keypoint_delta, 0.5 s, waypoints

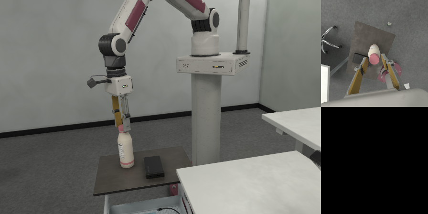R -157 311 754, 0 100 0, -64 0 77, 48. Camera 1016, -2 32 95, 100 6 0

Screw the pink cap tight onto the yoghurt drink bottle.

R500499500477500529525500471
